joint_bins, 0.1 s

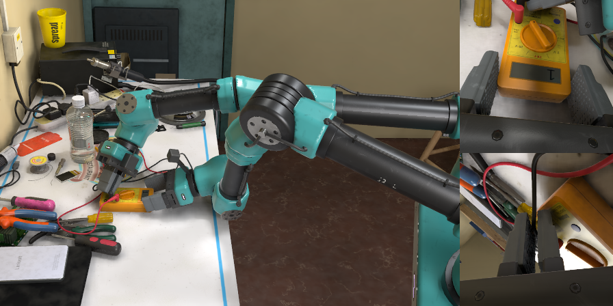R joints -9 87 19 25 61 29, 880 26 798, 18 69 -70, -45 -57 -68, 7. L joints -13 73 94 -142 68 -27, 781 -7 780, 90 29 -32, 30 -95 0, 69. Camera 305 1140 1636, 21 -84 -51, -96 -27 5

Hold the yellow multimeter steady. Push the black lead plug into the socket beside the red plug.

128 128 128 128 128 128 0 128 128 128 128 128 128 151
